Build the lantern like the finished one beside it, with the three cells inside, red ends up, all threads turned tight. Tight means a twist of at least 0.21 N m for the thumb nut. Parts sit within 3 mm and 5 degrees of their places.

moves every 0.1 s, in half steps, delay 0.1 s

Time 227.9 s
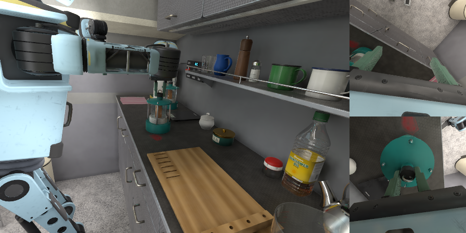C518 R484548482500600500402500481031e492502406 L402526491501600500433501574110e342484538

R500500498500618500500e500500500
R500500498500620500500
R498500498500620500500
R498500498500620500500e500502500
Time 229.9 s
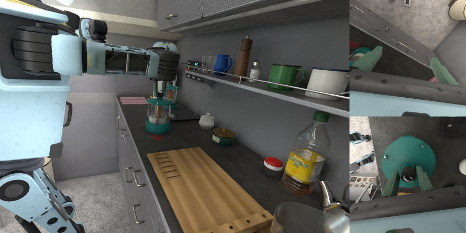C518 R483548482500600500573500568039e492504407 L402526491501600500433501574110e342484537

R502500500500382500500
R500498500500382500500
R500500500500382500500
R500500500500380500500e500494500
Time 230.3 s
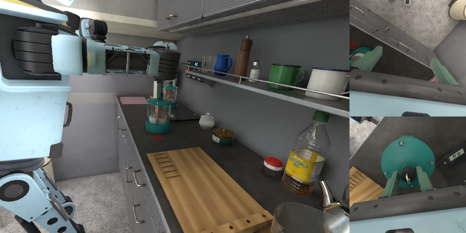C518 R483548482500600500496500600039e492503406 L402526491501600500433500574110e342484538

R500502500500380500500
R502500500500380500500
R500500500500382500500
R500498500500382500500e500492500
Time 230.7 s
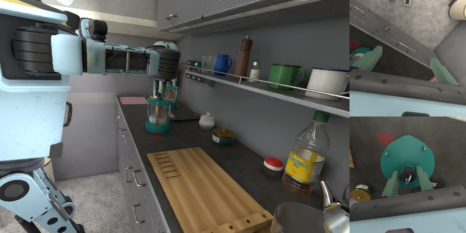C518 R484548482500600500421500561039e492503406 L402526491501600500433500574110e342484538

R500500500500380500500
R500500500500382500500
R500502500500382498500
R500500500500380498500e500494500
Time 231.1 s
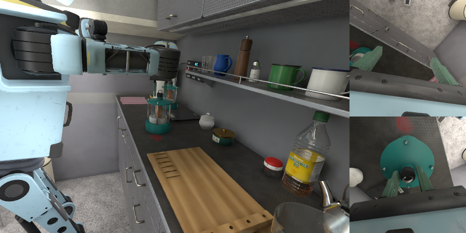C518 R484548482499600500402499478039e492502406 L402526491501600500433500574110e342484537

R500500500500382500500
R500498500500382500500
R500500500500382500500
R500500500500380500500e500494500
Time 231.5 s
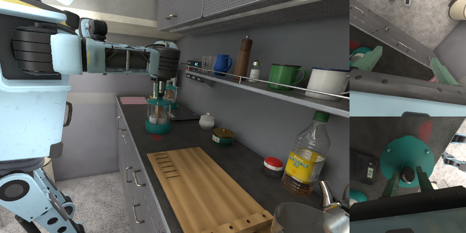C518 R484548482500600500455500411039e492502406 L402526491501600500433500574110e342484537

R500500500500382500500
R500500500500382498500
R500502500500380498500
R500500500500380500500e500496500
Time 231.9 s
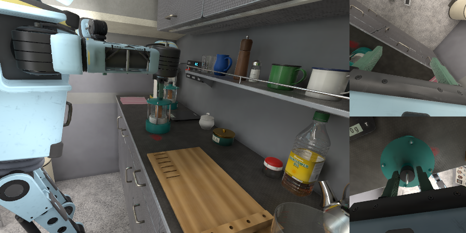C518 R484548482500600500540500408039e492501406 L402526491501600500433500574110e342484537

R500498500500382500500
R500498500500386500500
R500502500500406500500
R500502500500436500488
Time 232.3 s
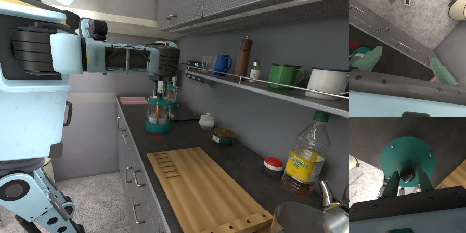C518 R484548482500600500595500469039e492501406 L402526491501600500433500574110e342484537

R500500500500486500500e502494500
R500500500500538500500
R500500500500580500500
R500500500500606500500
